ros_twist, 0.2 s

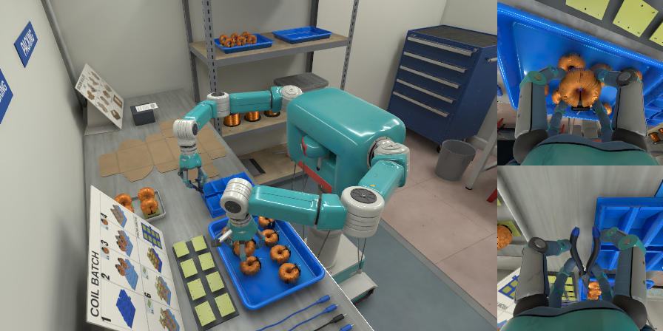R 577 -137 886, 6 18 -98, -67 74 9, 45, tips 0 -25 120, 42 0 122, 0 33 121, -17 0 120. L 547 229 898, -10 -6 -99, 86 -51 -6, 56, tips 0 36 123, 36 0 123, 0 -34 123, -33 0 123. Base. Camera 795 757 1604, -37 -73 -58, -88 47 -2

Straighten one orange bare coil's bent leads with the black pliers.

right_twist: {linear: {x: -0.126, y: 0.005, z: -0.011}, angular: {x: 0.75, y: -0.14, z: -0.69}}
right_gripper: {position: 0.031}
right_thumb: {thumb_x: 0.000, thumb_y: 0.000, thumb_z: 0.000}
right_index: {index_x: 0.000, index_y: 0.000, index_z: 0.000}
right_middle: {middle_x: 0.000, middle_y: 0.000, middle_z: 0.000}
right_ring: {ring_x: 0.000, ring_y: 0.000, ring_z: 0.000}
left_twist: {linear: {x: -0.008, y: -0.207, z: 0.033}, angular: {x: -0.12, y: 0.19, z: 0.74}}
left_gripper: {position: 0.041}
left_thumb: {thumb_x: 0.000, thumb_y: 0.000, thumb_z: 0.000}
left_index: {index_x: 0.000, index_y: 0.000, index_z: 0.005}
left_middle: {middle_x: 0.000, middle_y: 0.000, middle_z: 0.000}
left_ring: {ring_x: 0.000, ring_y: 0.000, ring_z: 0.000}
cmd_vel: {linear: {x: 0.000, y: 0.000}, angular: {z: 0.00}}
